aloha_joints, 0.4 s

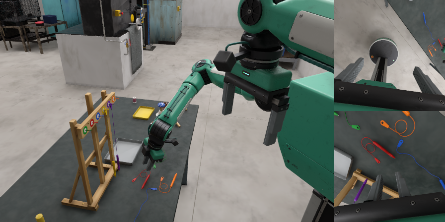R joints 5 84 -33 115 53 -62 35, 449 -533 149, 25 -19 -95, -3 98 -20, 28. L joints 130 14 -87 95 -50 98 -95, 424 -36 653, 0 0 -100, 0 -100 0, 110. Torso joints 786. Camera 752 264 914, -39 -78 -50, -89 45 1
[2.265, 0.248, -1.522, 1.660, -0.875, 1.710, -1.660, 1.00, 0.081, 1.466, -0.568, 2.002, 0.919, -1.080, 0.614, 0.26, 0.786]

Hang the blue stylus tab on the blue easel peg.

[2.265, 0.248, -1.522, 1.660, -0.875, 1.710, -1.660, 1.00, 0.083, 1.328, -0.549, 1.879, 1.083, -1.168, 0.889, 0.26, 0.787]
